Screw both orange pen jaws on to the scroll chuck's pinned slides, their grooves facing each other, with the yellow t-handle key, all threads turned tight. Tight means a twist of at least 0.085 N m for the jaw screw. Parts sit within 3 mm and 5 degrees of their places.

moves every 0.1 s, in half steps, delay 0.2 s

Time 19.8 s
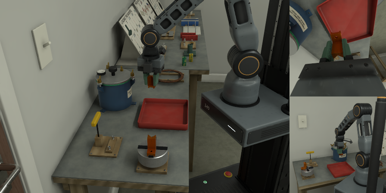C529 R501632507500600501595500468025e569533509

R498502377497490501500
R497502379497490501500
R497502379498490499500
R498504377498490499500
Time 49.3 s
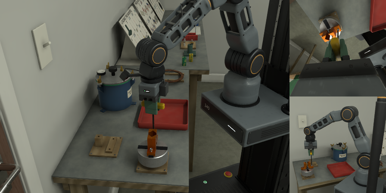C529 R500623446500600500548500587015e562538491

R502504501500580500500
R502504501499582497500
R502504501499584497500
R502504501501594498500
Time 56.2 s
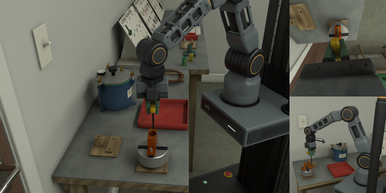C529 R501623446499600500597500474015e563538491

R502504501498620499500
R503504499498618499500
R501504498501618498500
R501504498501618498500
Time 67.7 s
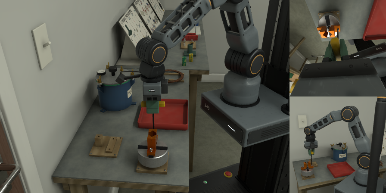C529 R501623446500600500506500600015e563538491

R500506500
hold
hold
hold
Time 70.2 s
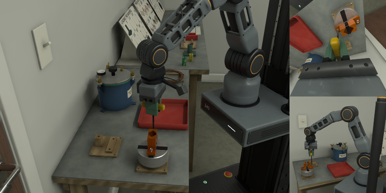C529 R501624446500600500443500418015e563538490

R500500500500614500500
R500500500500614500500
R500500500500614500500
R500500500498614499500
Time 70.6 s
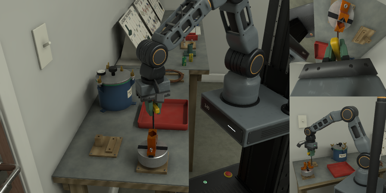C529 R501624446500600500401500486015e563538490

R500498500500606500500
R500494500500564500500
R500488500501510498500
R500488500499448497500
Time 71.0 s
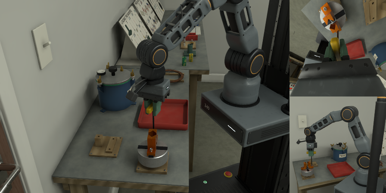C529 R501624446499600500419499559015e563538491

R500494500498404499500
R500498500500382500500
R502500501500378500500
R502500501500378500500
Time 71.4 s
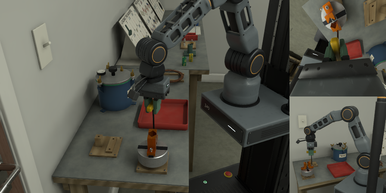C529 R501622446500600499402500519015e563538491

R500500500500378500500
R500498500500378500500
R500500500500378500500
R501500503500378500500
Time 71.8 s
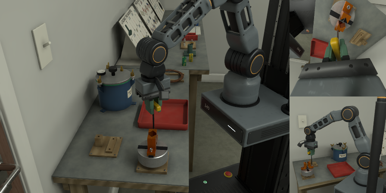C529 R501622446500600500423500437015e563538491

R501500503500378500500
R499500502500378500500
R500500500500376500500
R500500500501376498500
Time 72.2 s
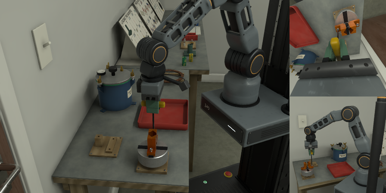C529 R501622446500600500499500400015e563538491

R499498502500376500500
R499500502500378500500
R499500502500378500500
R500500500500376500500
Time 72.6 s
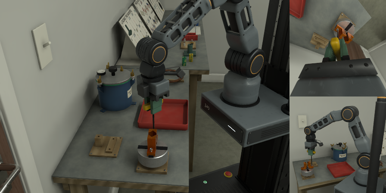C529 R501622447500600500577500436015e563538491

R498498499500376500500
R498498499500376500500
R498500499500378500500
R500500500500378500500
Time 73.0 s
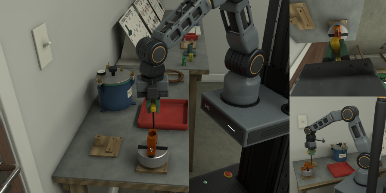C529 R501622447500600500598500519015e563538491

R500500500500378500500
R500500500500378500500
R498502499500386500500
R498506499500426500500
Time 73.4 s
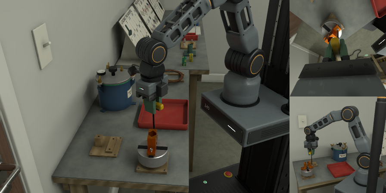C529 R501622447500600500548500588015e563538491

R500508500
R500508500500494500500
R500506500
hold
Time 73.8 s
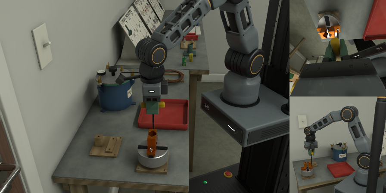C529 R501624446500600500506500600015e562538490

hold
hold
R502500501500544500500
R502500501500590500500
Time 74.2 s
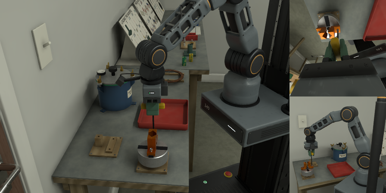C529 R501624446500600500506500600015e562538490

R502500501500610500500
R502500501498610499500
R502500501498612499500
R500500500498612499500
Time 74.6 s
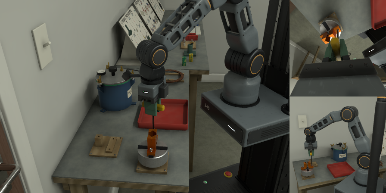C529 R501624447500600500561500579015e562538491

R500500500501612498500
R501500498500612500500
R503500499500612500500
R503500499498612499500
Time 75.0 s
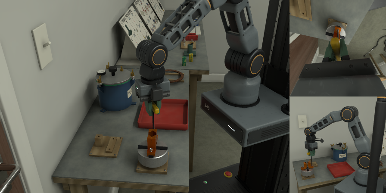C529 R501624447500600501599500511015e562538490

R500500500498612499500
R501500498498612499500
R501500498500612500500
R501500498500610500500
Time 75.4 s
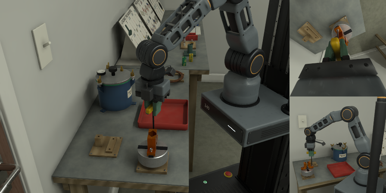C529 R501624447500600500577500436015e562538491

R501500498498610499500
R500500500498612499500
R501500498500612500500
R501500498500612500500
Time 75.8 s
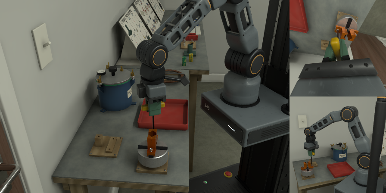C529 R501624446500600500507500400015e562538490

R500500500500612500500
R500500500498608499500
R500500500500592500500
R500500500500574500500
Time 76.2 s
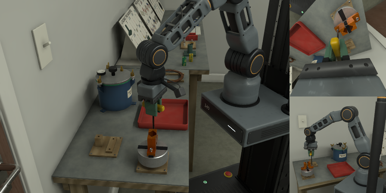C529 R501624446500600500433500426015e562538490

R500500500500562500500
R500500500500562500500
R500500500500562500500
R500500500500560500500
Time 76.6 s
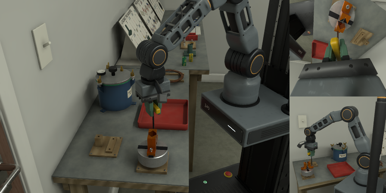C529 R501625446500600499405500470015e562538490

R500500500500560500500
R500500500500562500500
R500500500501562498500
R500500500501562498500
